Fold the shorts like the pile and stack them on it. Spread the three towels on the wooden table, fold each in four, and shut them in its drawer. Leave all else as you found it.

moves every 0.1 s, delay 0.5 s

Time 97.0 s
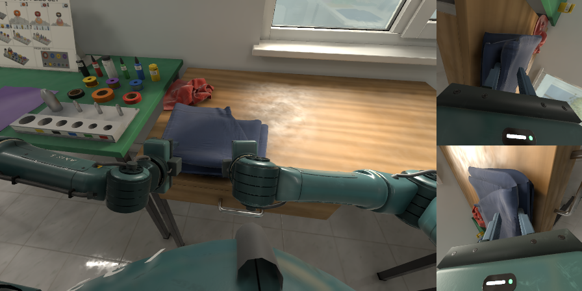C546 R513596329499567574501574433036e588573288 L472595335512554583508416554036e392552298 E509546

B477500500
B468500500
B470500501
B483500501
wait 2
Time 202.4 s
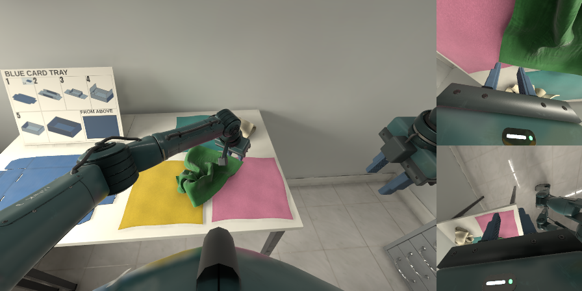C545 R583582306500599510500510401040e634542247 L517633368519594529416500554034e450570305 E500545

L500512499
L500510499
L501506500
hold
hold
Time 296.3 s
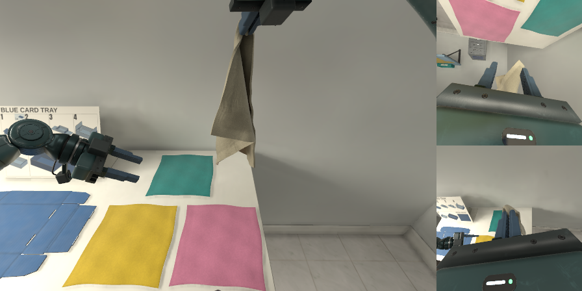C536 R513507350480554582597499524004e587517300 L449586341576561522486483598050e372554262 E500535

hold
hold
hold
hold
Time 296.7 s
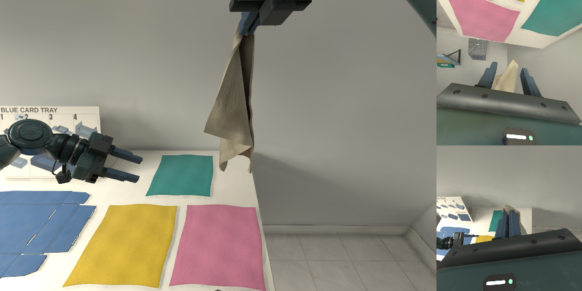C536 R513507350480554582597499524004e587517300 L449586341576561522486483598050e372554262 E500535

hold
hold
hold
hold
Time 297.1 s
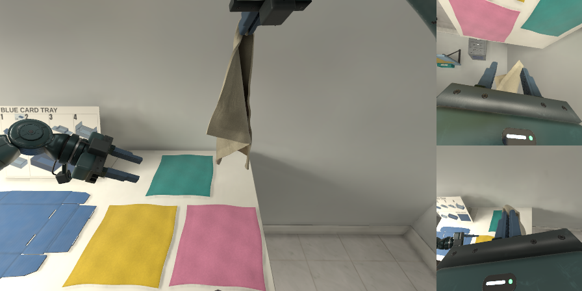C536 R513507350480554582597499524004e587517300 L449586341576561522486483598050e372554262 E500535

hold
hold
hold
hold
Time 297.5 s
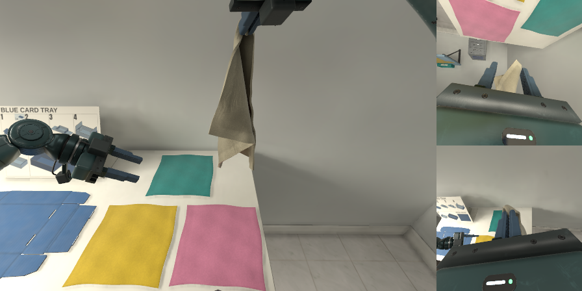C536 R513507350480554582597499524004e587517300 L449586341576561522486483598050e372554262 E500535

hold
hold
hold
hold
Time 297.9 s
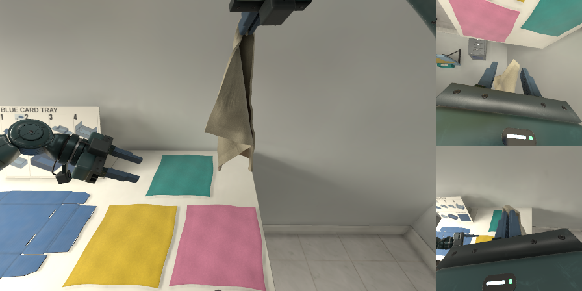C536 R513507350480554582597499524004e587517300 L449586341576561522486483598050e372554262 E500535

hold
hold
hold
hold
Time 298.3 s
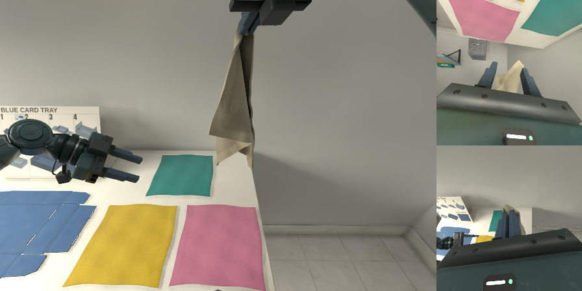C536 R513507350480554582597499524004e587517300 L449586341576561522486483598050e372554262 E500535

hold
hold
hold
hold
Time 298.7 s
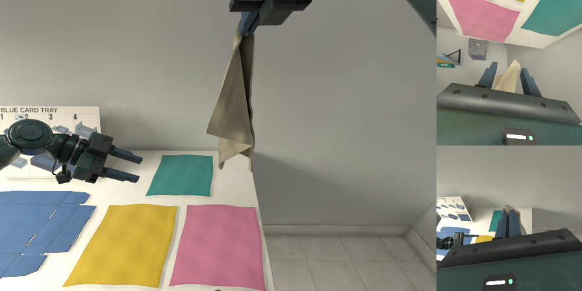C536 R513507350480554582597499524004e587517300 L449586341576561522486483598050e372554262 E500535

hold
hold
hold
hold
